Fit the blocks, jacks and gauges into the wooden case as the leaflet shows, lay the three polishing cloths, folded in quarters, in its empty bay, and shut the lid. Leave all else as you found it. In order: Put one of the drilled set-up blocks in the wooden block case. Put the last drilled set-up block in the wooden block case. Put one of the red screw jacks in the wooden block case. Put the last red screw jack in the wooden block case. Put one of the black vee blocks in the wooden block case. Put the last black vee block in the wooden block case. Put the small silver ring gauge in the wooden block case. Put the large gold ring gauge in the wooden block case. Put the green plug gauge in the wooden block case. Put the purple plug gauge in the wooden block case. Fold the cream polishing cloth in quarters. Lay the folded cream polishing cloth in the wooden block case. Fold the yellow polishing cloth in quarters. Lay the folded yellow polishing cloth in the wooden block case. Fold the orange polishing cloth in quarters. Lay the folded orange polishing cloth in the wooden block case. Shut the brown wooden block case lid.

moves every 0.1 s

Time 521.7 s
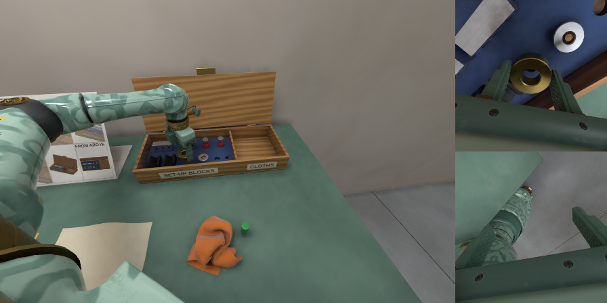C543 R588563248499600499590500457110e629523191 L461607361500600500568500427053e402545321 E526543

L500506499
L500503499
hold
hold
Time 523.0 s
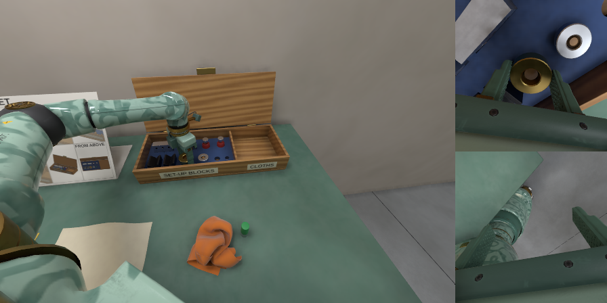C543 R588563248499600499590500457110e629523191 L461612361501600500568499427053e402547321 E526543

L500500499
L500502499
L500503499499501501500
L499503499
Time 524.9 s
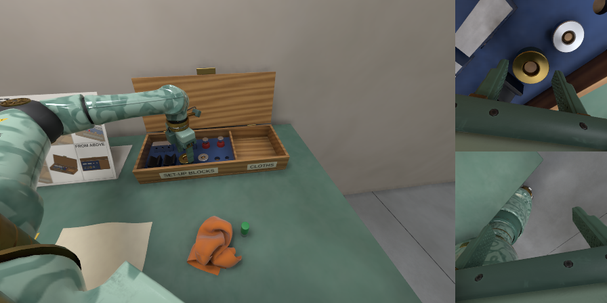C543 R588563248499600499590500457110e629523191 L461607361500600500568500426062e402545321 E526543

L501481499
L506482493
L511482488500500500497
L513482485
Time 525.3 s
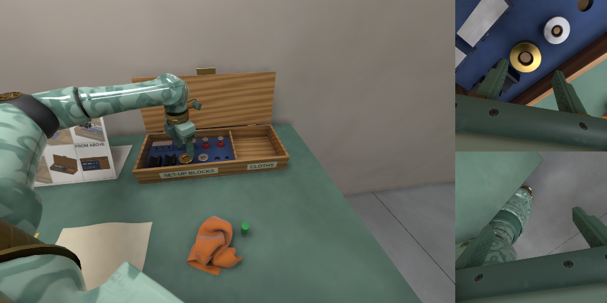C543 R588563248499600499590500457110e629523191 L464599358500600500568500426059e402542321 E526543

L515483483
L521489474499503500500
L528496465499505500500
L531499460500506500500
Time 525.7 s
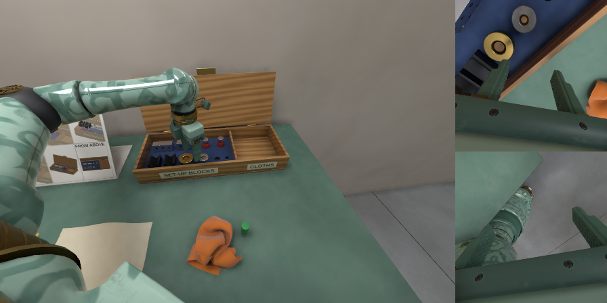C543 R588563248499600499590500457110e629523191 L473594347500600499565499424059e405540323 E526543

L531499460500506500496
L531499460500506500500
L531499461500506500500
L531499460499506499500
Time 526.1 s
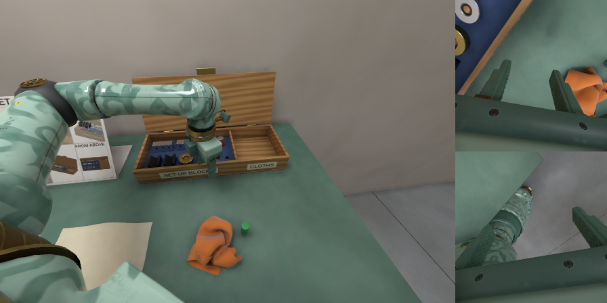C543 R588563248499600499590500457110e629523191 L486594330500600500558501418055e414539327 E526543

L531499460499506499496
L531499460500506500500
L531499460500506500500
L531499460499506500500
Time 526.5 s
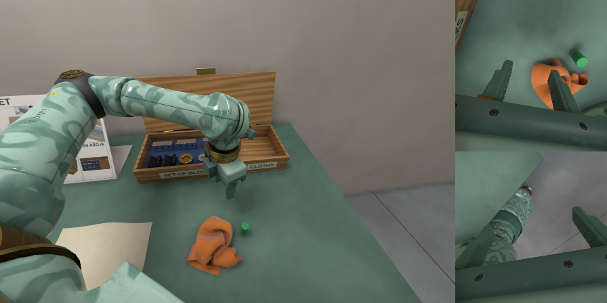C543 R588563248499600499590500457110e629523191 L499594313500600500550501414051e430536332 E526543

L529500462499506499500
L522505471
L514510481
L511513486
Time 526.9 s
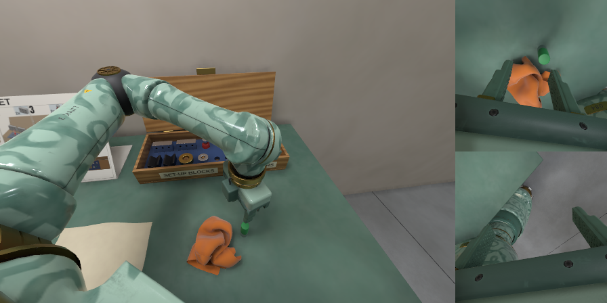C543 R588563248499600499590500457110e629523191 L509596300500600500546500411051e445536334 E526543

L509513488
L506508492
hold
hold
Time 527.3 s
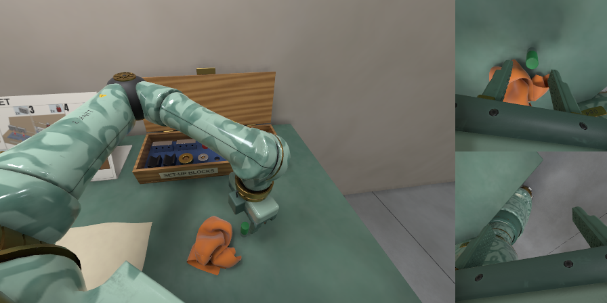C543 R588563248499600499590500457110e629523191 L512600297500600499546499411051e450538333 E526543

hold
L500507499501500500495
L500515499501500500491
L499518499
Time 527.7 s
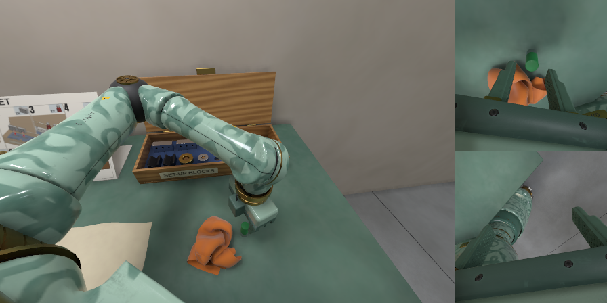C543 R588563248499600499590500457110e629523191 L512603297500600500546500411042e450540333 E526543

L499518499
L499518499
L500517499500500500496
L500517499
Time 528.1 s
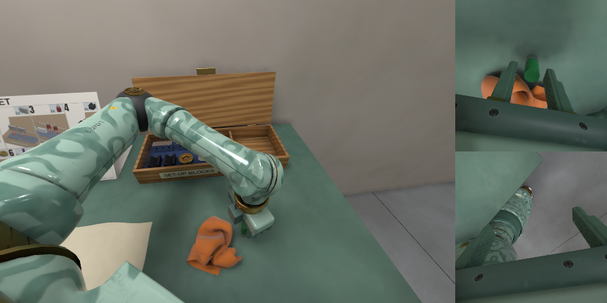C543 R588563248499600499590500457110e629523191 L512611297500600500546500411038e451546333 E526543

L499515500
L499509500
hold
L500500499
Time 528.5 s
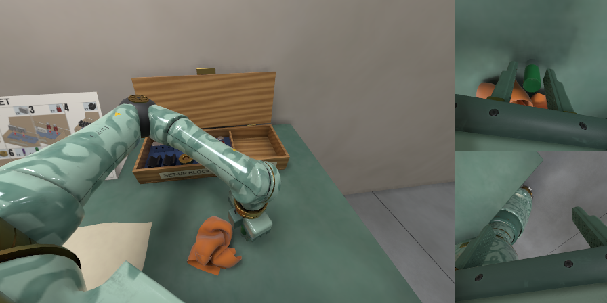C543 R588563248499600499590500457110e629523191 L512615297500600500546500411038e450549333 E526543

L500500499500500500462
hold
hold
hold
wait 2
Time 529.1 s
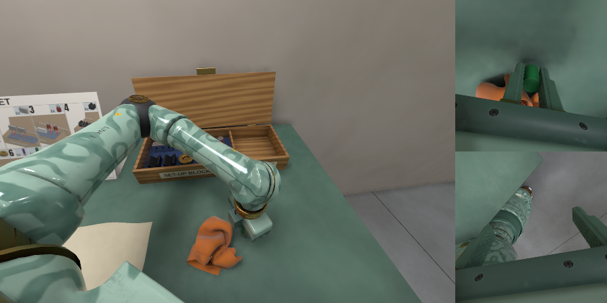C543 R588563248499600499590500457110e629523191 L512615296500600500546500411020e451549333 E526543

L500490500
L500480500e500488501
L500476500
L499475501
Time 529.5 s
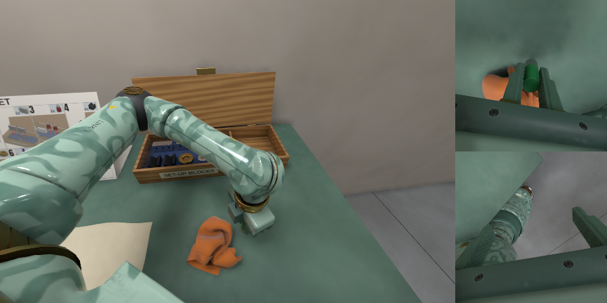C543 R588563248499600499590500457110e629523191 L512607297500600500546500411020e450545333 E526543

L498472507500497500500
L497470513500493500500
L495468516500491501500
L494470517500490501500
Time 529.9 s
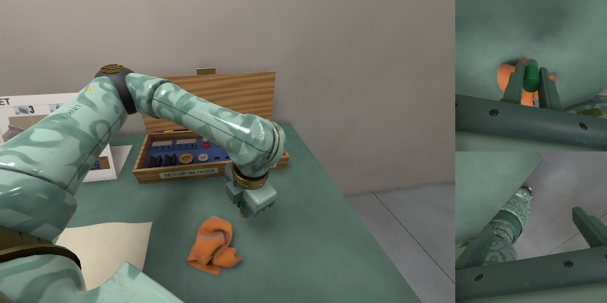C543 R588563248499600499590500457110e629523191 L510594302500600500555500416020e446535333 E526543

L493481521500487500500
L492494525500485500500
L491500528500484500500
L490500528500484500500e481505499
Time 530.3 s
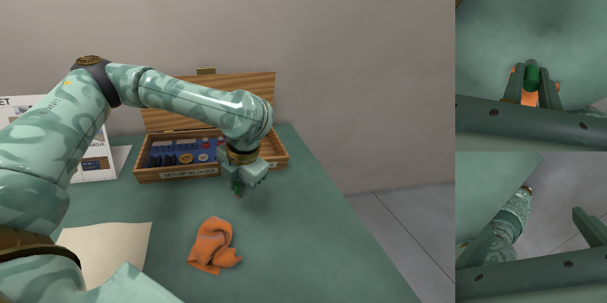C543 R588563248499600499590500457110e629523191 L506591313500600499572499431020e438531333 E526543

L490500527501484500500e482505499
L490500527501484500500e485500498
L490499527500484500500
L490499527500484500500
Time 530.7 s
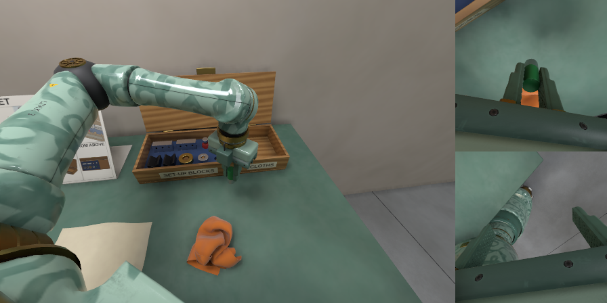C543 R588563248499600499590500457110e629523191 L502591325500600499587499450020e431531332 E526543

L490500527501484500500
L491500527501484500500
L490500527500484500500
L490500527500484500500
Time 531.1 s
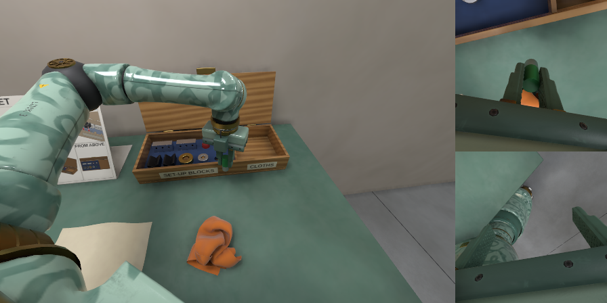C543 R588563248499600499590500457110e629523191 L498592337501600499596499472020e427531331 E526543

L491499527500484500500
L491499527501484500500
L490500527501484500500
L490500527500484500500
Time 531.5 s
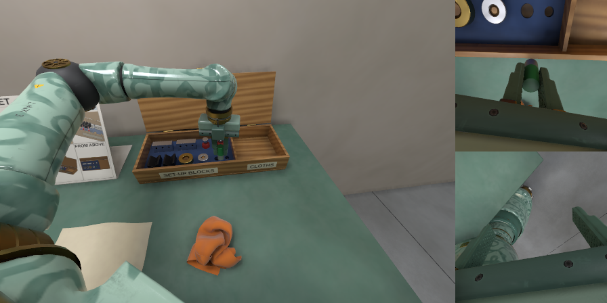C543 R588563248499600499590500457110e629523191 L494592349501600499600499497020e425531330 E526543

L490499527500484500500
L491500526501486500500
L494507522501491500500
L496514518
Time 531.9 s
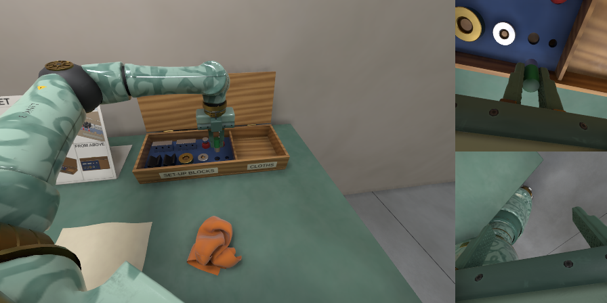C543 R588563248499600499590500457110e629523191 L491594360501600499599499514020e425532331 E526543

L497516517
L498515515
L499509509
hold
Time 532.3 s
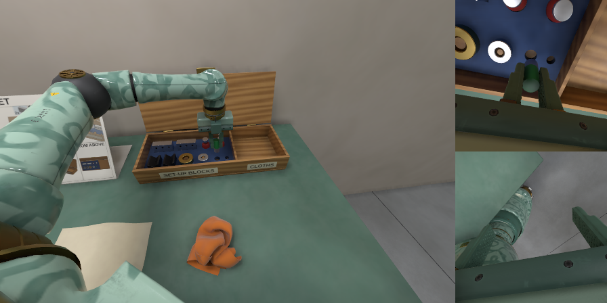C543 R588563248499600499590500457110e629523191 L490599365501600499599499513020e427536331 E526543

hold
hold
L500504500
L500509499
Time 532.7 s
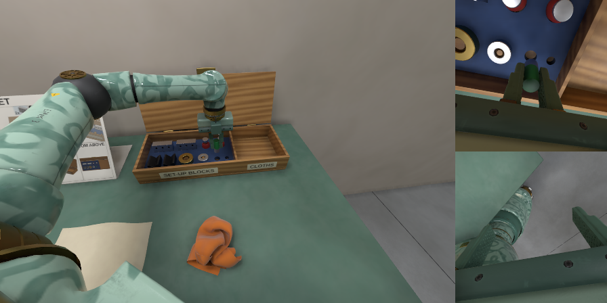C543 R588563248499600499590500457110e629523191 L490600365501600500599499513020e427537331 E526543

L500512499
L499512499
L499511499
L500510499
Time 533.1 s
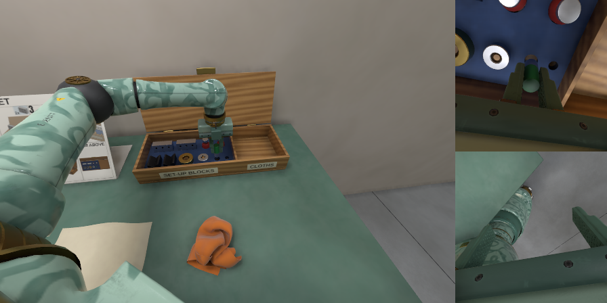C543 R588563248499600499590500457110e629523191 L490606365501600500599499513020e427539331 E526543

L500506499
hold
hold
L500501499
L500503500
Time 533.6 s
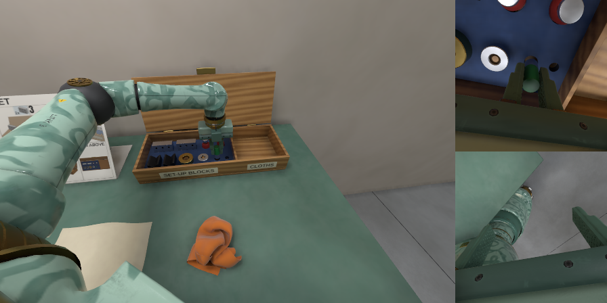C543 R588563248499600499590500457110e629523191 L490607365501600500599499513020e427540332 E526543

L499504500
L499503500500499499500
hold
L500500499500500500500
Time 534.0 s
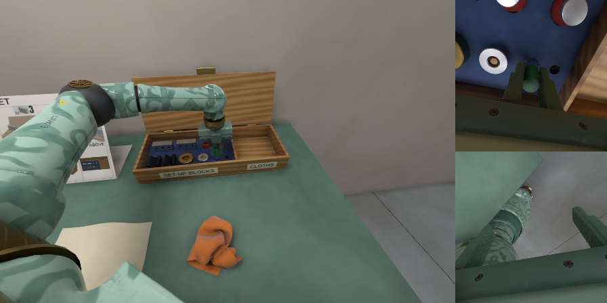C543 R588563248499600499590500457110e629523191 L490609365502600500599498514020e427541331 E526543

hold
hold
L500501500
L500503500
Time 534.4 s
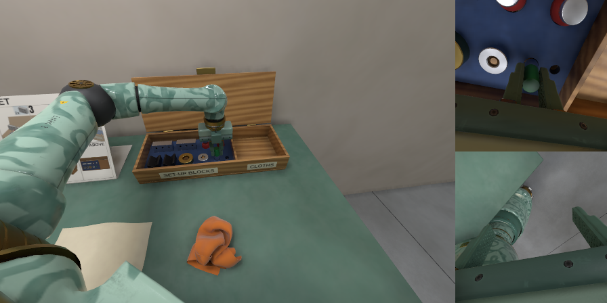C543 R588563248499600499590500457110e629523191 L490609365501600500599499514020e427541331 E526543

L500504500
L500503500500501500500
hold
hold
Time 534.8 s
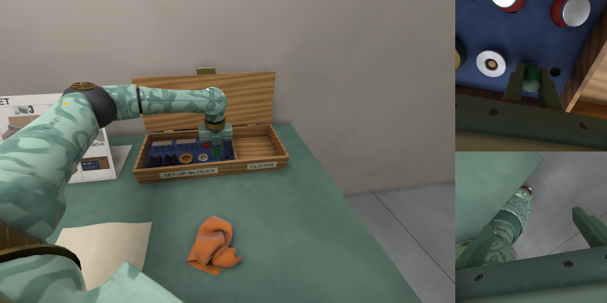C543 R588563248499600499590500457110e629523191 L490611365501600499599499513020e427542332 E526543

hold
L499502499
L499504499
L499505499
L500504499500499500500
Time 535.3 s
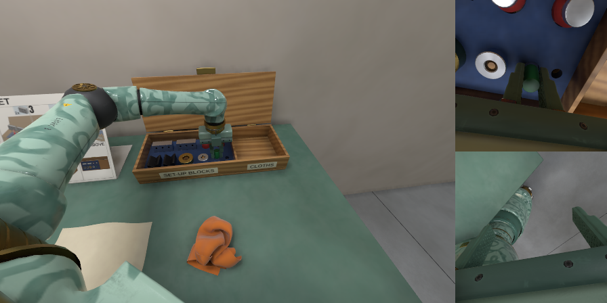C543 R588563248499600499590500457110e629523191 L490612365501600499599499513020e427543331 E526543

hold
hold
hold
L500500500500500500510
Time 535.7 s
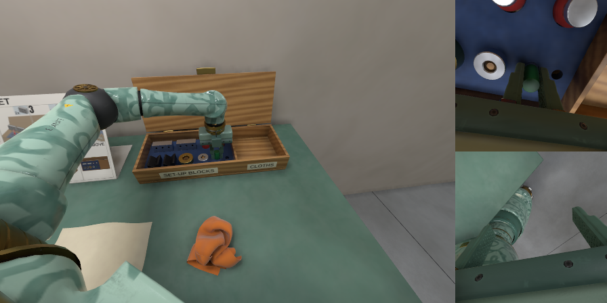C543 R588563248499600499590500457110e629523191 L490613365501600499599499514023e427543332 E526543

L500500500500500500508
hold
hold
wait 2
L499492499
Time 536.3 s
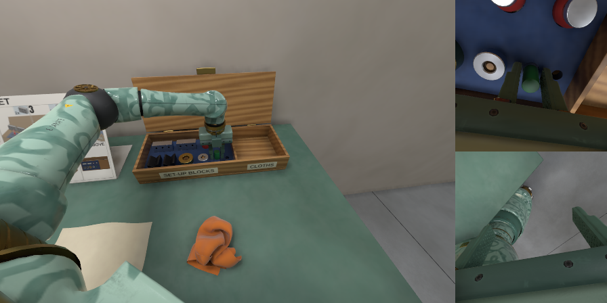C543 R588563248499600499590500457110e629523191 L490613365501600499599499514028e428543332 E526543

L499484499
L500481500
L500482500
L500483500
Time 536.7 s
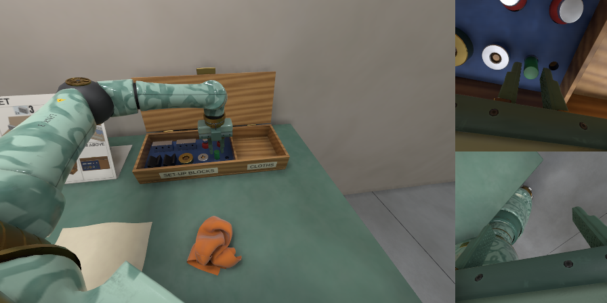C543 R588563248499600499590500457110e629523191 L490605365501600500599499514028e427540331 E526543

L498482499500500500504
L493482491
L488482484500500500503
L485482481
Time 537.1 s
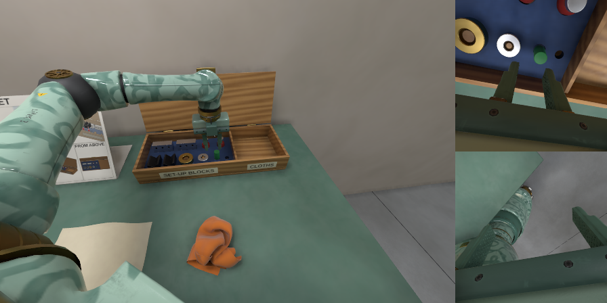C543 R588563248499600499590500457110e629523191 L487597360502600500599498514035e422536330 E526543

L482483481
L471490480
L459497480499499501500
L452499480499498501500
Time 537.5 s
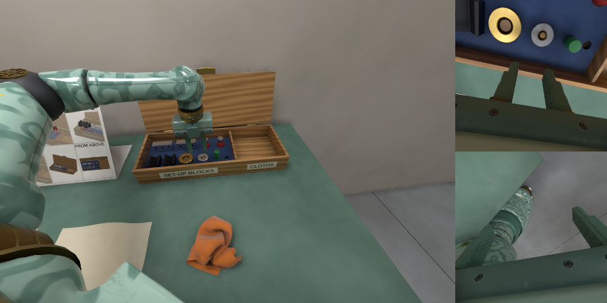C543 R588563248499600499590500457110e629523191 L475594353501600500599499514035e409534324 E526543

L450499480499498501503
L451500480500498500500
L451500480
L451500480499498501500
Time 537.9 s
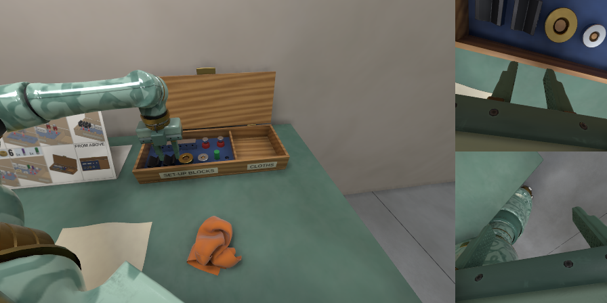C543 R588563248499600499590500457110e629523191 L452594344502600501598498517038e390537311 E526543

L451500480
L451499480499498501500
L451499480499498501503
L451500481
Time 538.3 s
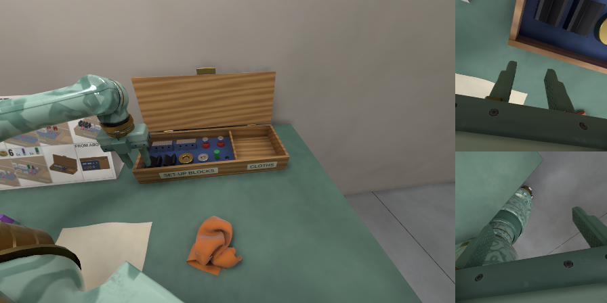C543 R588563248499600499590500457110e629523191 L431594335501600500598499520041e376541292 E526543

L451500481500498501500
L451499480e482512451
L451499479499498500500e487513452
L451500480e492513454
